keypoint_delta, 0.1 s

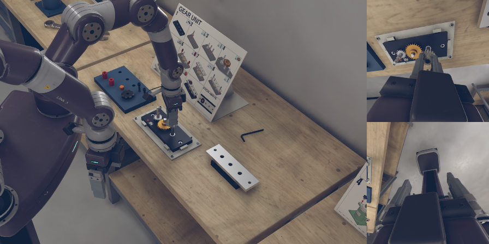R -185 920 782, 0 100 0, -25 0 -97, 94. L -37 1158 1254, 0 100 -1, 27 0 -96, 22. Base. Camera 1256, 0 68 73, 100 0 0

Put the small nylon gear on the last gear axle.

R500500500 L500502498493501523507500480 B500500500
